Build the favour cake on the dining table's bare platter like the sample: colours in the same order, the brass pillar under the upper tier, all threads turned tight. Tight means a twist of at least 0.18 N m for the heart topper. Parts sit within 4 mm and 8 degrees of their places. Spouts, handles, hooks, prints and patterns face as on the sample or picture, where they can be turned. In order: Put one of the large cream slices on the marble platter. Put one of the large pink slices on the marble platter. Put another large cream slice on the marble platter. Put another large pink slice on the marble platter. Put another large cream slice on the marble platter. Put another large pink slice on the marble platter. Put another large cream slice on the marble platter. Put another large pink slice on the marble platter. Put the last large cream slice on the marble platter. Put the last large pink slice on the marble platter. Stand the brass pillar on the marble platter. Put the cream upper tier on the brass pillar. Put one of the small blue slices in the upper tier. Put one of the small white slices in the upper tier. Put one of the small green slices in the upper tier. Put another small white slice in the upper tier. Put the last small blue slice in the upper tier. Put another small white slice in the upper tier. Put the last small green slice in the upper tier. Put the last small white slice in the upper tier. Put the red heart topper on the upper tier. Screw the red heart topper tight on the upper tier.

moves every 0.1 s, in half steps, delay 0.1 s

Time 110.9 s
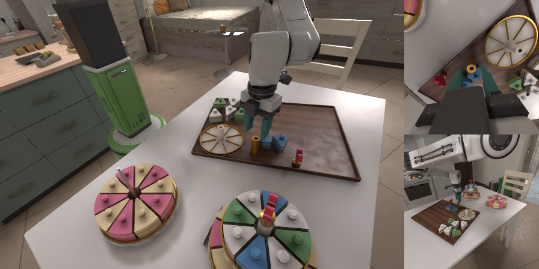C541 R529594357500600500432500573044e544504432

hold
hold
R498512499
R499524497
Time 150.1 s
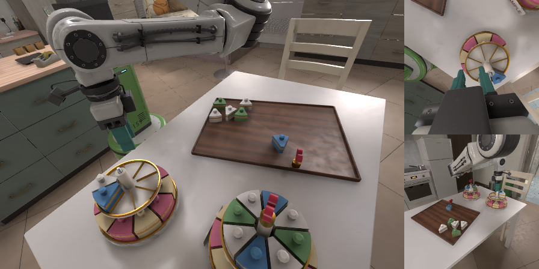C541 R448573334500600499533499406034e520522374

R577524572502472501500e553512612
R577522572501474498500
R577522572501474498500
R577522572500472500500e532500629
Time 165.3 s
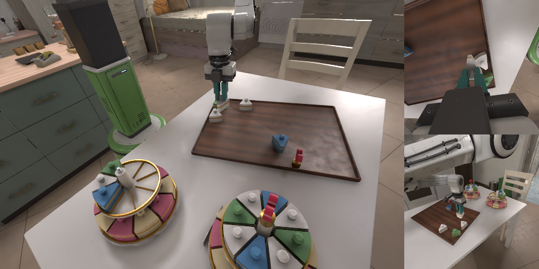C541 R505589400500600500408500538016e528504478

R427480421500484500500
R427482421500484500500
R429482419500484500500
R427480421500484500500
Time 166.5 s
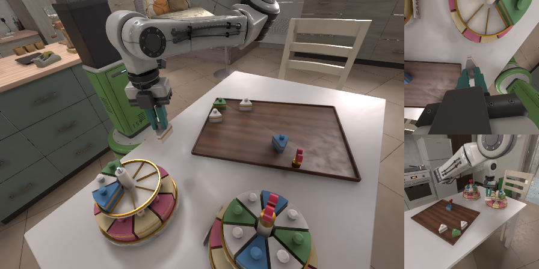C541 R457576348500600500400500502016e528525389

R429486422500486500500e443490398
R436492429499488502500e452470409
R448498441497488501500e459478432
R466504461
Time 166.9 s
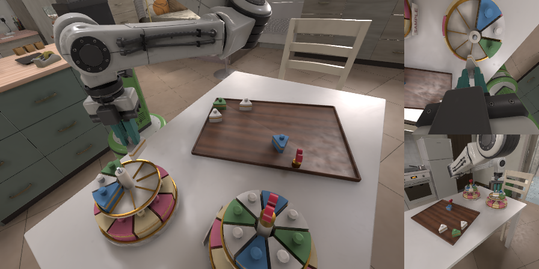C541 R444574333500600500400500492016e517522370

R481508478500496500500
R494508491
hold
hold
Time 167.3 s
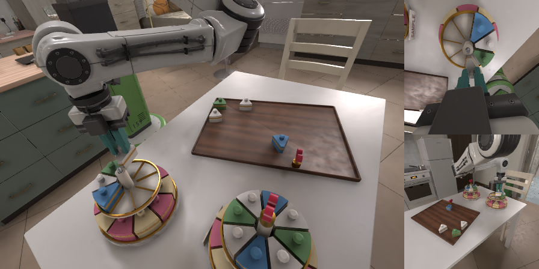C541 R441576330500600501400500491016e514523368

hold
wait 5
R501510503
R501520503500498500500
R499530502
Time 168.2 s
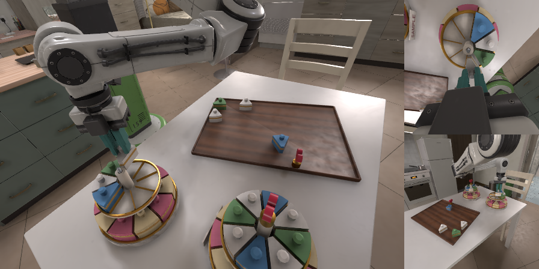C541 R441576330500600500400500491016e514523368

R497534501
R499530502
R499522502
R500514500
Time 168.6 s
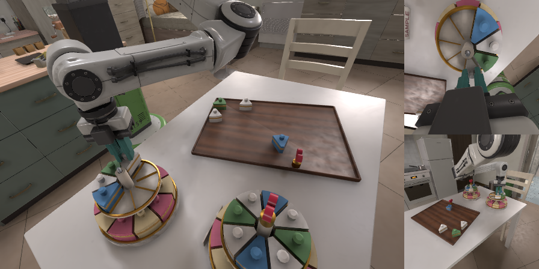C541 R441583330500600501401500490016e514527370

R500508500500500500510
hold
hold
hold
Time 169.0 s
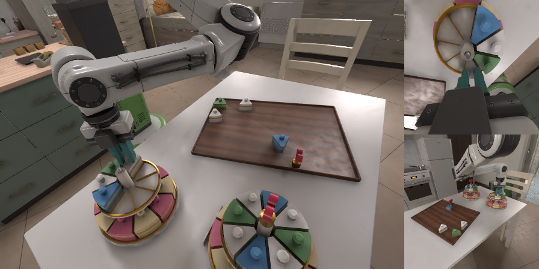C541 R441585330500600501401500490016e513528370

hold
hold
hold
hold
R500488500
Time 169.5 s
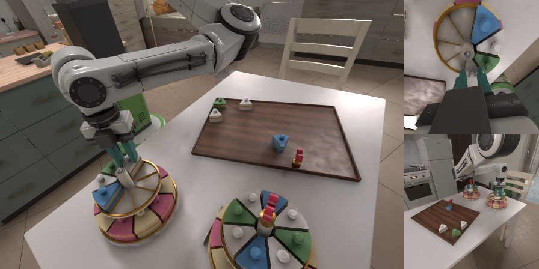C541 R441585330500600501401500490026e513528370

R500474500
R508454503e513474494
R522440507500502500500e525466502
R556448517500504500500e547468531
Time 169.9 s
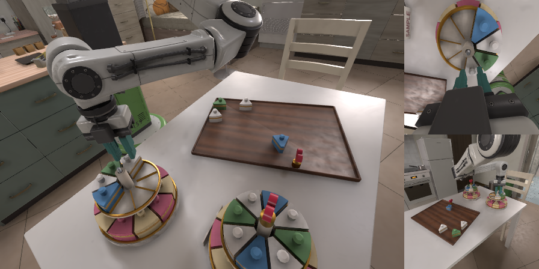C541 R442578331500600500401500490026e516523370

R586472526500506500508e565476565
R603496532500508500500e569484588
R606512532500508500500e563486597
R606522532500508500500
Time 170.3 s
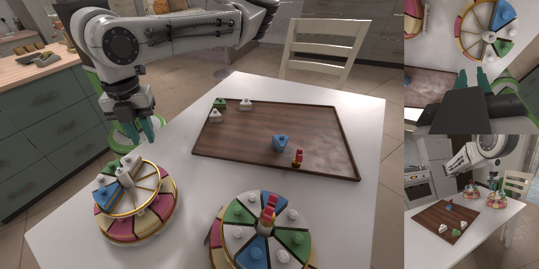C541 R458573335500600500400500494026e526520381

R604526531500508500500
R603526532500508500500
R603526532501508498500
R603524532501508498500e527480590
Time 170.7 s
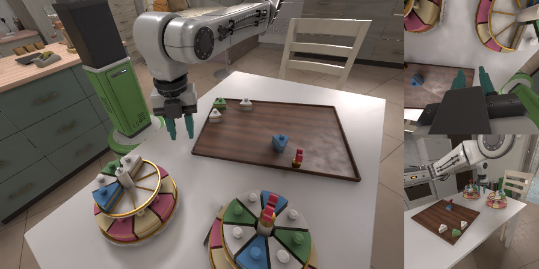C541 R483579343500600500400500501034e538517408

R604524531500508500500e520478585
R606524532500508500500e514482581
R604526531500508500500e508488575
R603526532500508500500e505488565
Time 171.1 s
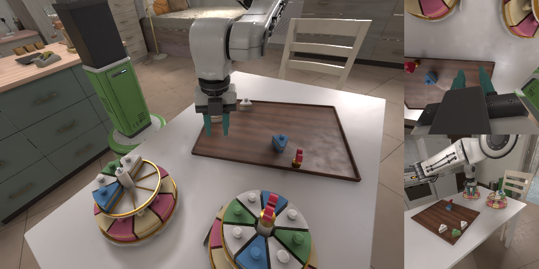C541 R505585350500600500400500507034e541514425

R603526532498508499500e502488559
R603526532499508497500
R604526531501508498500
R604526531500508500500
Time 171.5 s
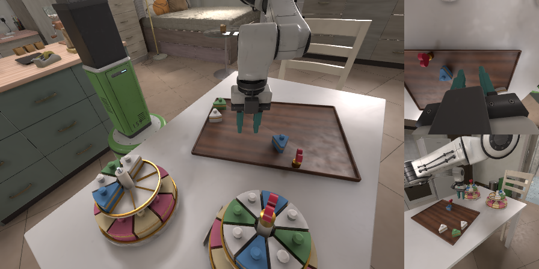C541 R525590356500600500401500512034e541512434

R602528531500508500500
R589530528500508500500
R572530521498506499500e497504508
R548526515498504499500
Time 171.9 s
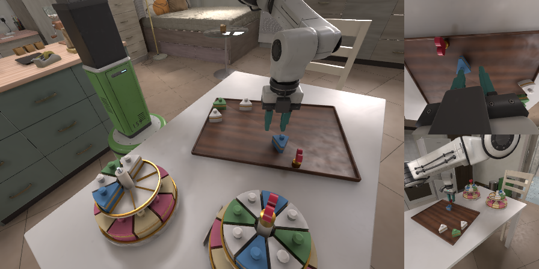C541 R548597362499600500402499518034e540513441

R526520508
R508512503
hold
hold
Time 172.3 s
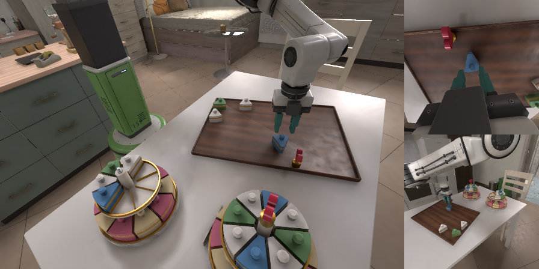C541 R553600364499600500402500520034e540514441

hold
hold
hold
R498498499
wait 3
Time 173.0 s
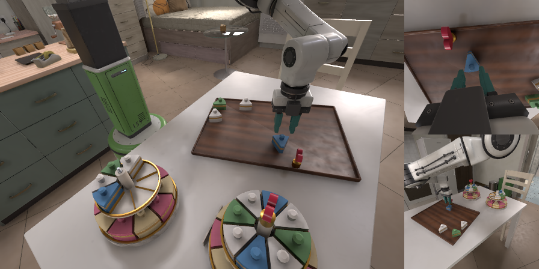C541 R553600364500600500402500520034e540514441

R500514500
R501528498
R500536500
R500534500500500500480
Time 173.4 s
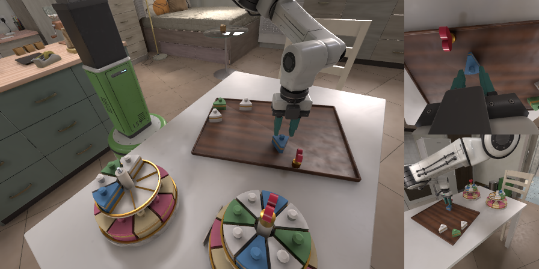C541 R553605364500600500402500520034e539517440

R500524500
R498512499
hold
R500502500
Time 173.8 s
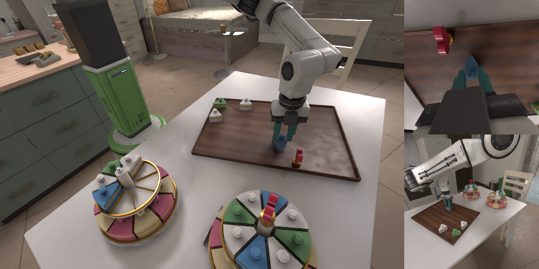C541 R553609364500600500402500520027e538519439

hold
R500500500500500500495
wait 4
R497490501
R494476498501502498500
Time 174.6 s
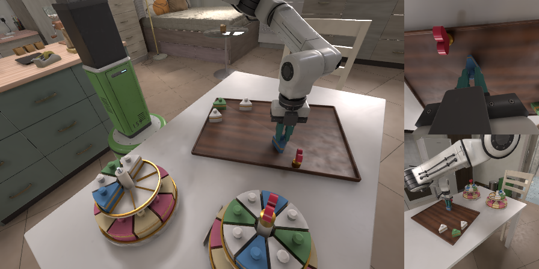C541 R553609364500600500402500520016e538519439

R477458492500504500500
R456448483500506500500e511470498
R432446476500508500500e512470489
R413452469502512501500e510478481
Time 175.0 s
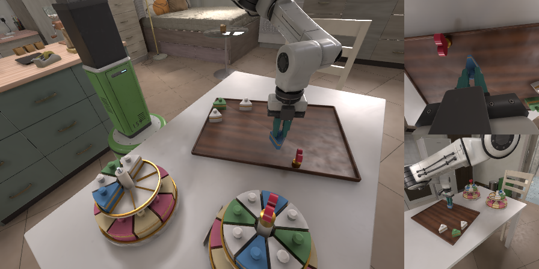C541 R548601362500600500402500522016e540515440

R403460465502514501500e508490467
R399468464500514500500e508490459
R397472463500514500500
R397472463502514501500
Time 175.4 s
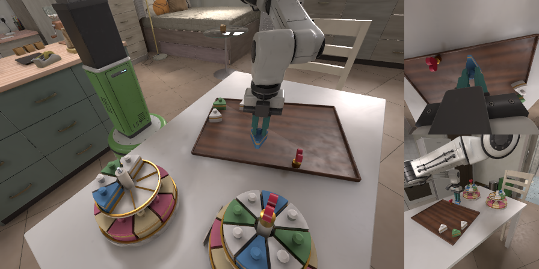C541 R528592355501600500405501531016e542511433

R397472463501514503500
R397472463499514502500
R397472463500514500500e494500422
R397474463500514500500e490498414
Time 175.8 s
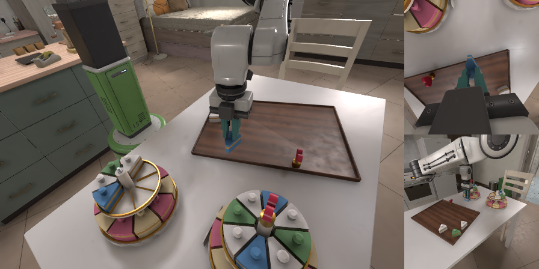C541 R506586347500600500409500541016e542512420

R397474463500514500500
R397472463500514500500
R397472463500514500500
R397472463499514502500
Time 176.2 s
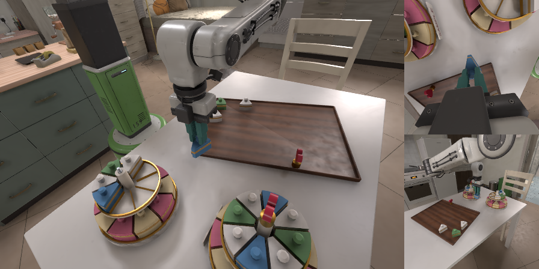C541 R482580338501600500414500551016e536512396

R397474463499514502500e458496403
R399476464500514500500
R408484468500512500500
R424492474500510500500
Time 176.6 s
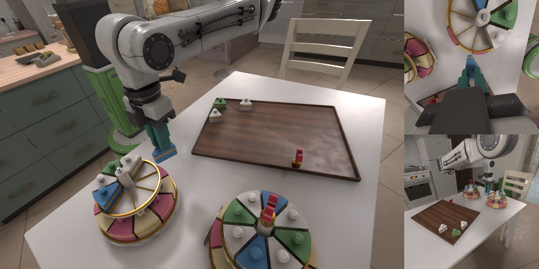C541 R463575332500600500419500559016e529512380

R447500482500508500500
R470506487
R489506495499502502500
hold
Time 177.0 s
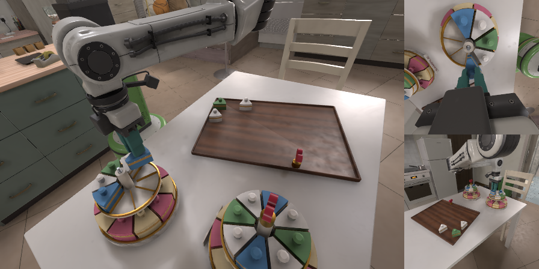C541 R450575327500600500423500563016e521514370

hold
R499500502
R499502502
R500510500
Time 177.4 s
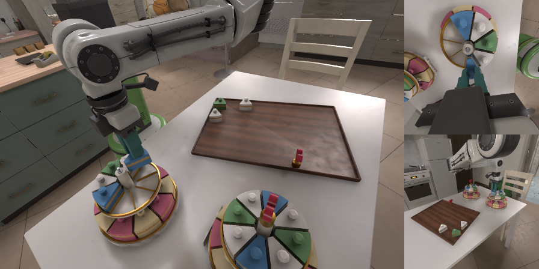C541 R450576327500600500423500564016e521514370

R500520500
R500528500
R500532500
R500530500e496510502
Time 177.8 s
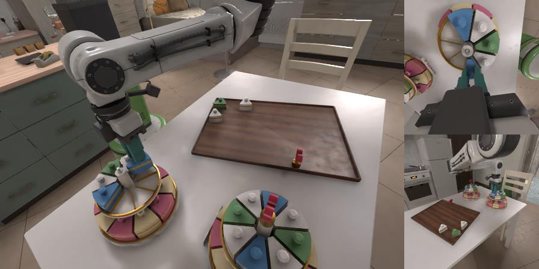C541 R450580327500600500423500564016e521516371

R499524502e497506501
R500514500
R500508500500500500510
hold
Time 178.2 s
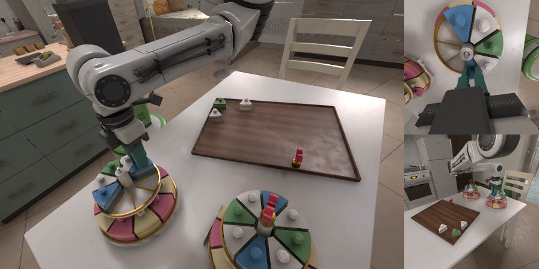C541 R450585327500600500423500564016e520518371

hold
hold
hold
hold
